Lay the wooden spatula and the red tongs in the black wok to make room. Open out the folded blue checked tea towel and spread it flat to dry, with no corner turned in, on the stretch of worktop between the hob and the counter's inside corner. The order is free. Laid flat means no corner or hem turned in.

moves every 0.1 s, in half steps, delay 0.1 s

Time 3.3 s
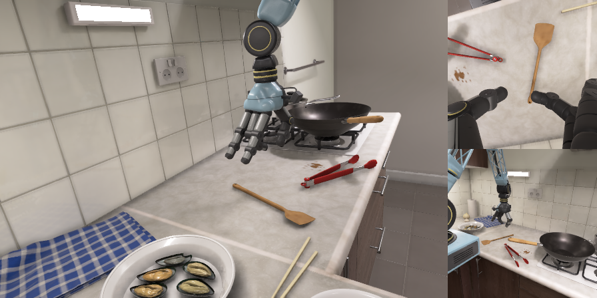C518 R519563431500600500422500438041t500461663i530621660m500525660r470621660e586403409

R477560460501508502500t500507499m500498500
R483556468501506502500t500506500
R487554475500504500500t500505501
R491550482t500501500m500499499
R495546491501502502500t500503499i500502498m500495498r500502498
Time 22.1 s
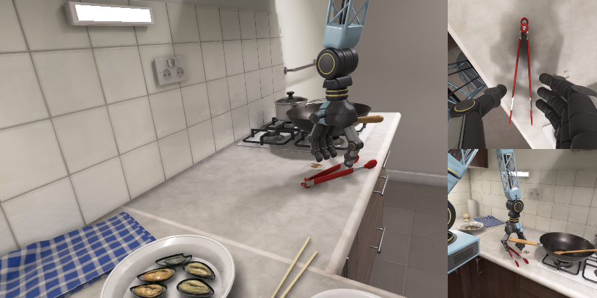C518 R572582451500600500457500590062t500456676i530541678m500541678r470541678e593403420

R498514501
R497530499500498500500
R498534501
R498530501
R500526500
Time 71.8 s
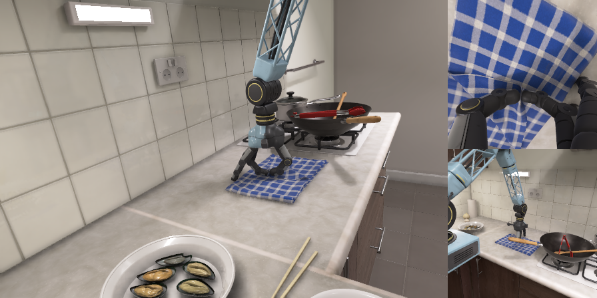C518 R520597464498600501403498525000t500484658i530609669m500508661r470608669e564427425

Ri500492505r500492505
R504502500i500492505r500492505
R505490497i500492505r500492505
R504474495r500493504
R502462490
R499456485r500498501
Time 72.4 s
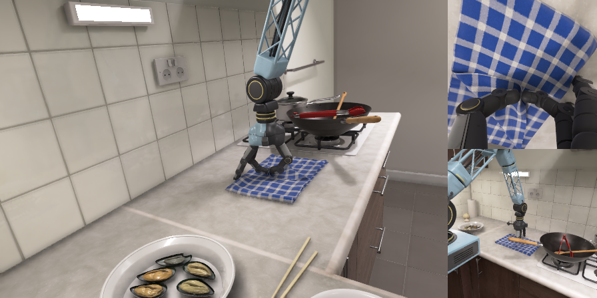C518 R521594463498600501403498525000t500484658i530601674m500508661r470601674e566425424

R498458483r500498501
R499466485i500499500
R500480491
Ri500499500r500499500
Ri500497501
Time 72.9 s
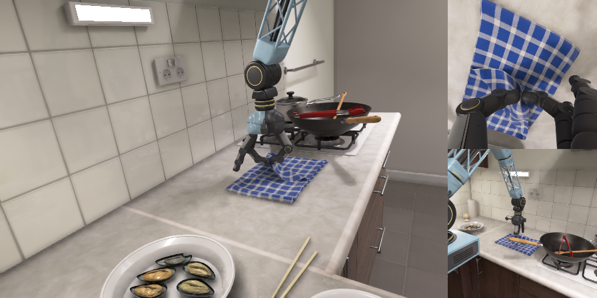C518 R521584460498600501403498525000t500484658i530599675m500508661r470598675e570418418

Rr500499500
Ri500497501r500497501
hold
hold
R497486495499496503500
R493466488499490503500
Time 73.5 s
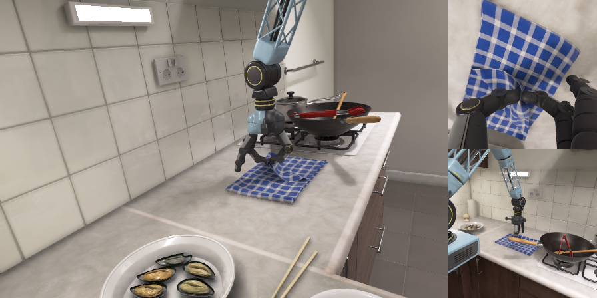C518 R521584460498600500403498525000t500484658i530595676m500508661r470595676e570418418

R491444480498484505500
R488430473497478506500
R486426465497474506500
R480430454497474506500
R473436444497474506500
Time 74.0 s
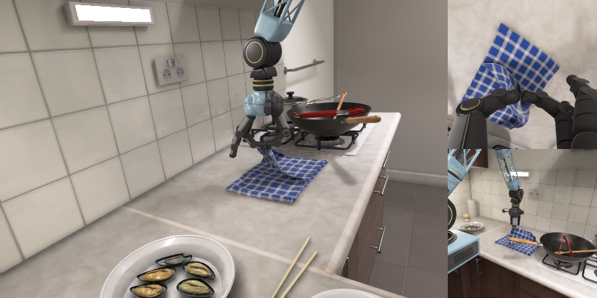C518 R517568452493600498400493506000t500484658i530595676m500508661r470595676e580409415

R469444437497474506500
R469458430495472507500
R472472422495472507500
R475488418495472507500
R480504416495470507500
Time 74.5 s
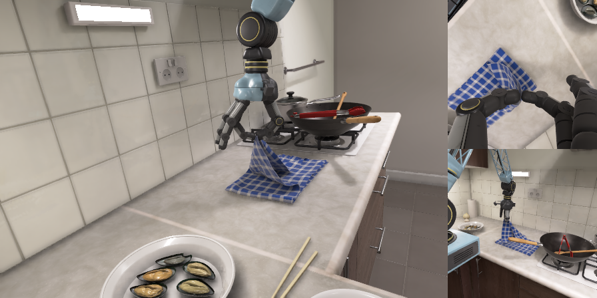C518 R509556433487599492403486480000t500484658i530595676m500508661r470595676e588401409

R483516416496470509500
R485524417496472509500
R487530416495474507500
R490536417495474507500
R491538419497474506500
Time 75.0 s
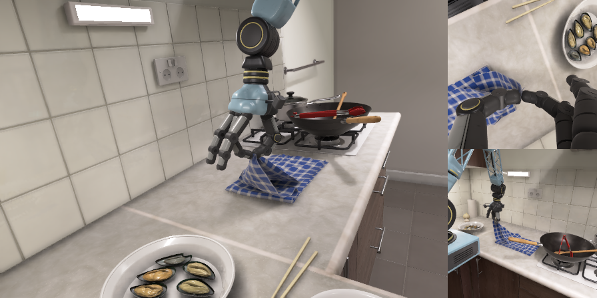C518 R504561410484598485413479456000t500484658i530595676m500508661r470595676e587402408

R490536422498474508500
R491536423496476509500e471520509
R494538429495476507500e469524510
R495538430497476506500e466528513
R495540430497476506500e467530515
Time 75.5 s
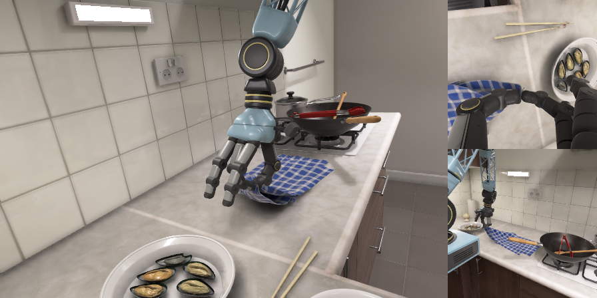C518 R502572389482596478428472437000t500484658i530595676m500508661r470595676e578408410

R496540434497478506500
R498542437497478506500
R498544442497478506500
R500546445497480506500
R500540453497482506500
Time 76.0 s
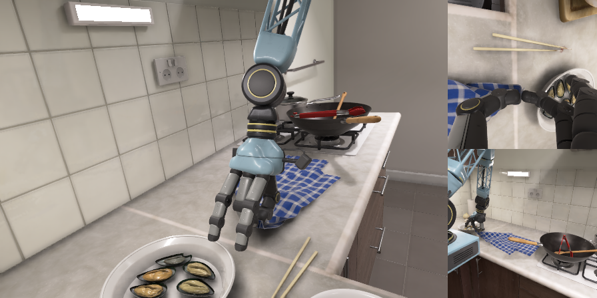C518 R501584371482594472444467424000t500484658i530595676m500508661r470595676e568417413

R502530461498484505500
R500518475497490504500
R501508488
hold
hold
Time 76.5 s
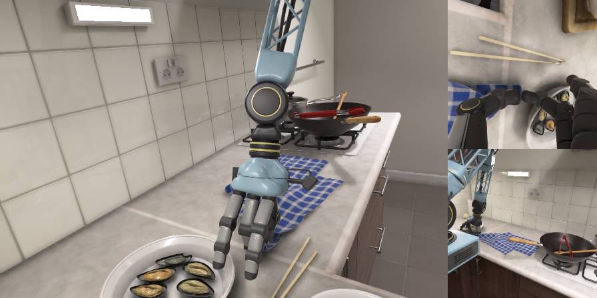C518 R501589364482593469453464420000t500484658i530595676m500508661r470595676e562424415

hold
hold
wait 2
R500498500t500506496i500504498m500490493r500504498
R500496500t500497498i500515492m500503497r500515492
R500494500t500488500i500521488m500516499r500522487
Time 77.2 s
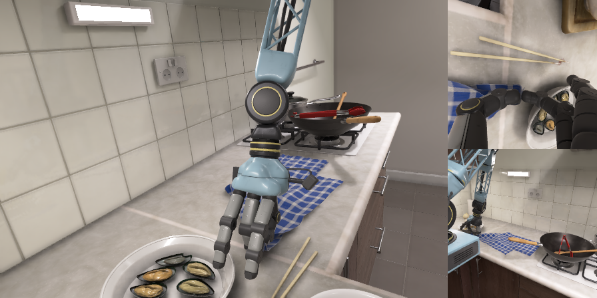C518 R501589364482593469453464420000t500484658i530597675m500508660r470596675e562424415

R501490502t500486502i500522486m500520501r500521487
R504484507t500488502i500517487m500517502r500517487
R509476518
R518460534t500497500m500503500
R528448548501504497500t500499499r500505496
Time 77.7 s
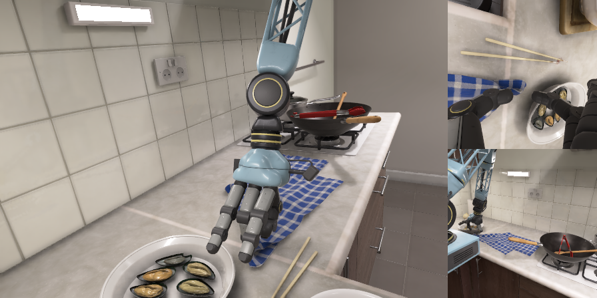C518 R503585367482593469453464420034t500471659i530623658m500527661r470620661e565421416

R540450567502518495500r500505496
R548464581501534493500
R553480590501548488500r500503497
R553494592501556486500
R553500590501560486500
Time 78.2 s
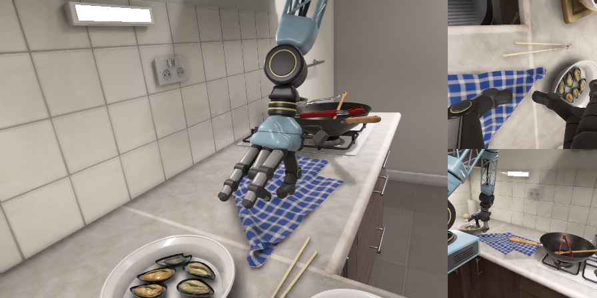C518 R515575387480595475429468437035t500470658i530624657m500528660r470624658e582409419

R554504589501562486500
R553504592503562485500
R553504587503560485500e506480460
R552508581504558486500e498486462
R556512575504558486500e492492468
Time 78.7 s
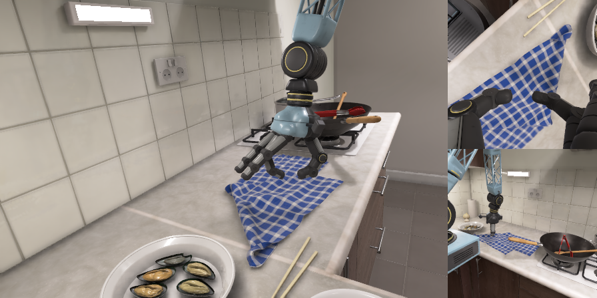C518 R529576412481597487403480487035t500470658i530624657m500528660r470625657e589403415

R557518565504554486500e486498474
R556520554504550486500e482504478
R555524543502546487500e477508483
R553526535503542489500e476510488
R550526530503538489500
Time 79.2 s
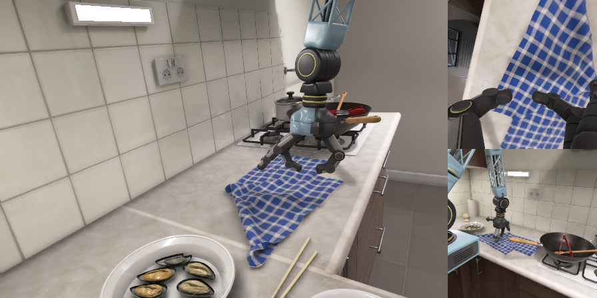C518 R545581427489599496406491534035t500470658i530624657m500528660r470625657e587403411

R551526527503536489500
R550528525502536490500
R548526526502534492500
R543522525502530492500
R534518518502524495500
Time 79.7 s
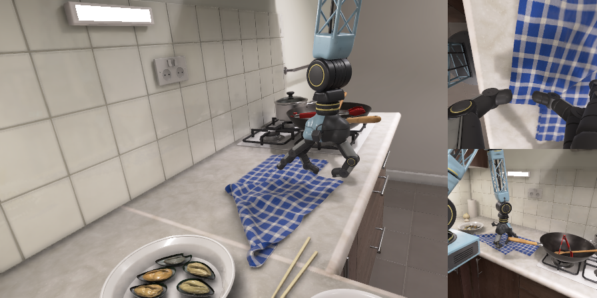C518 R558588435496600500423497564035t500470658i530624657m500528660r470625657e582407412

R518510508503514496500
hold
hold
hold
R515512503
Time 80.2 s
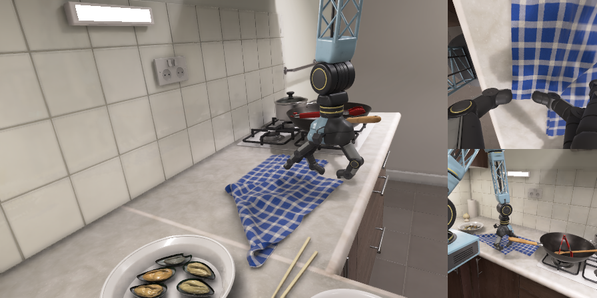C518 R562590436499600502429498570035t500470658i530624657m500528660r470625657e579408413

R527522504499502498500
R525528505
R513526502
R506516499
hold
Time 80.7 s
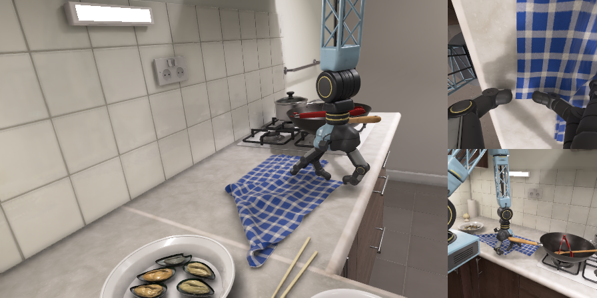C518 R567596437500600501429499571035t500470658i530624657m500528660r470625657e579412420

R500500500
hold
hold
R500502500
R500506500
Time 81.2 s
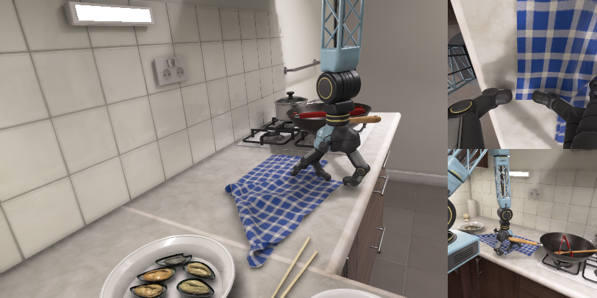C518 R567596437500600501429499571035t500470658i530624657m500528660r470625657e579413421

R501508502
R501506502
R502506499
R501506497
R500500500
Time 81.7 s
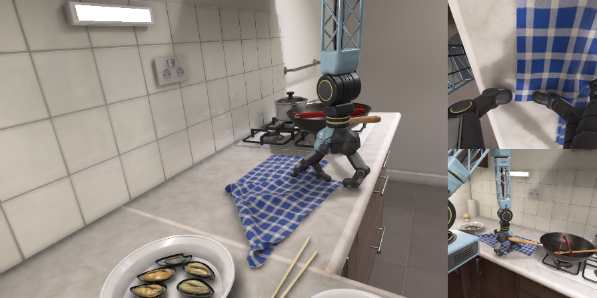C518 R567598437499600501429499571034t500470658i530624657m500527659r470625657e578414423

hold
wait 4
Rt500501500m500499500
Rt500504500m500496500
Rt500505500m500495500
hold
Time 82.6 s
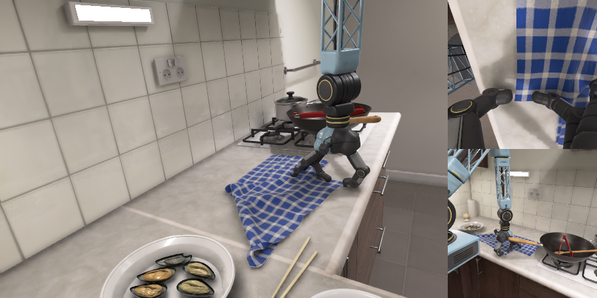C518 R567597437499600501429499571032t500471658i530624657m500527660r470625657e578414423

Rt500503500m500496500
Rt500503500m500496500
Rt500503500m500496501
Rt500503500m500496501
R500502500t500504500m500496500
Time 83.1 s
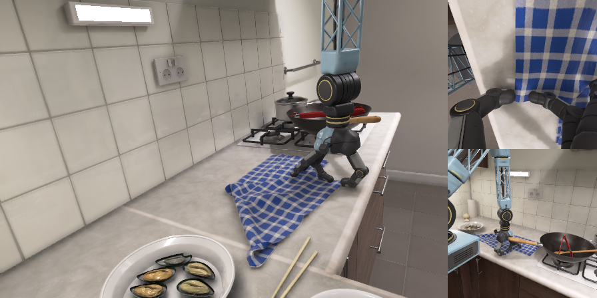C518 R567598437500600501429499571021t500476658i530624657m500520660r470625657e578414423

Rt500504500m500495500
Rt500504500m500495500
Rt500504500m500496501
Rt500504500m500496501
Rt500504500m500496501
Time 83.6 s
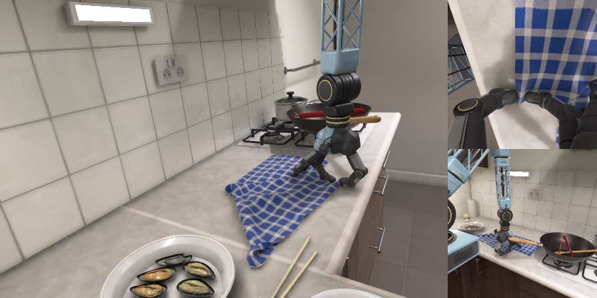C518 R567598437500600501429499571010t500481658i530624657m500514660r470625657e578414423

Rt500504500m500495500
Rt500504500m500495500
Rt500505500m500495501
R500500500m500500501
Rt500502498i500499501m500496498r500499501
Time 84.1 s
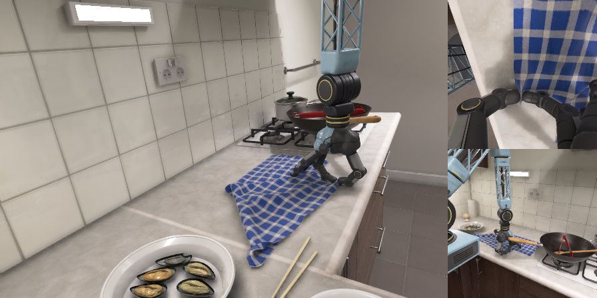C518 R567597437499600501429499571001t500485659i530624657m500509660r470625657e578414423

Rt500505496i500496503m500491495r500494505
Rt500508495i500493506m500487493r500493506
R502502499i500492506m500487493r500492506
Ri500492506r500492506
Ri500492506r500492506
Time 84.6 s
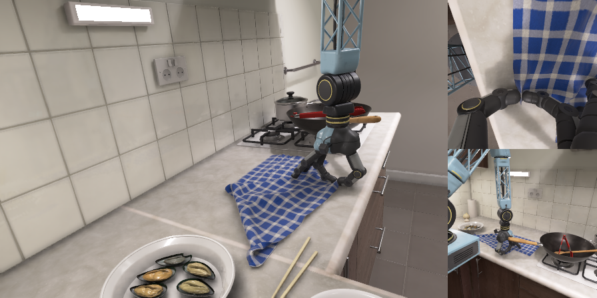C518 R567597437499600501429499571000t500486658i530620661m500509660r470619662e578414423

Ri500492506r500492506
Ri500492505r500492505
R496490497497500499500i500492505r500492505
R491474496i500492505r500492505
R478462496i500493505r500492505
